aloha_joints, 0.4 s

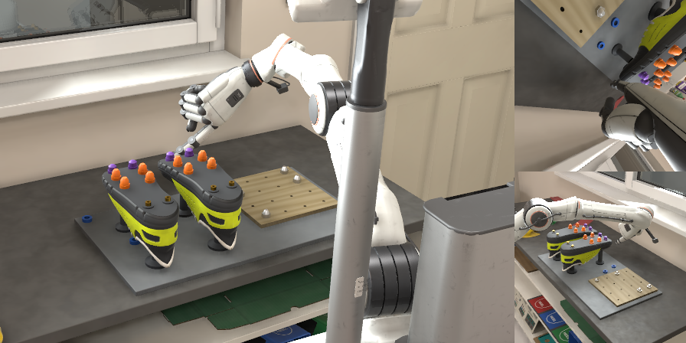R joints 14 52 48 33 89 125, 906 26 206, 84 51 -20, -51 60 -62, 0, tips 38 119 124, 38 204 138, 8 58 91, -14 54 83, -32 53 77. Torso joints 395. Base. Camera -916 758 981, 80 -42 -44, -45 -89 4
[0.242, 0.904, 0.840, 0.578, 1.560, 2.176, 0.00, 0.038, 0.119, 0.124, 0.038, 0.204, 0.138, 0.008, 0.058, 0.091, -0.014, 0.054, 0.083, -0.032, 0.053, 0.077, 0.395, 0.000, 0.000, 0.000]

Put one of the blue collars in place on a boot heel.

[0.150, 0.842, 0.829, 0.531, 1.642, 2.134, 0.00, 0.038, 0.119, 0.124, 0.038, 0.204, 0.138, 0.008, 0.057, 0.091, -0.014, 0.054, 0.083, -0.032, 0.053, 0.077, 0.395, 0.000, 0.000, 0.000]
